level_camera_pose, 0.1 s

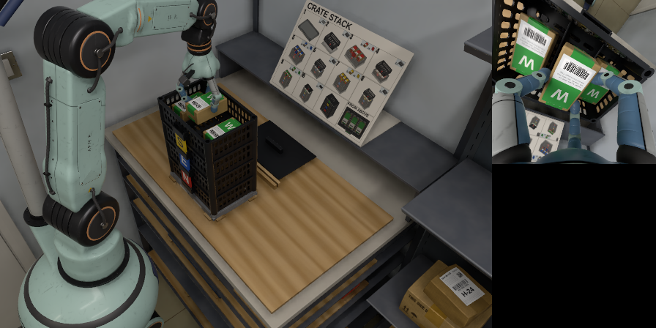R -117 747 977, -1 100 -1, -62 0 78, 63, tips 0 -47 147, 30 19 146, -30 20 145. Base. Camera 1091, 0 71 70, 100 0 0
R471687494499600499438500578063t500500500i500500500m500500500 B500500500

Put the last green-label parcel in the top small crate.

R470691494500600499438501579048t500517497i499489498m502489498
